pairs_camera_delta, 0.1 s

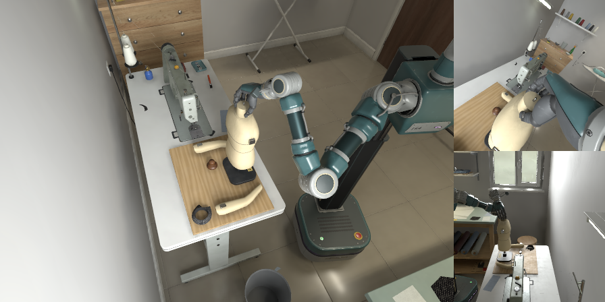R 55 -155 1035, -29 62 73, -55 -73 39, 42, tips 15 17 124, 21 72 125, 4 77 126, -13 71 122, -28 71 109. Base. Camera 1102, 1 -63 -78

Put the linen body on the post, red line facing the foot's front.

position x=+0 y=+4 z=+4 rotation rx=+0.5 ry=+0.4 rz=+0.3 grip=-15 thumb thumb_x=+1 thumb_y=+23 thumb_z=-5 index index_x=-1 index_y=-10 index_z=-2 middle middle_x=+0 middle_y=-9 middle_z=-2 ring ring_x=+0 ring_y=-3 ring_z=-1 little little_x=+0 little_y=+0 little_z=+0 | base forward=+0 left=+0 turn_left=+0.0
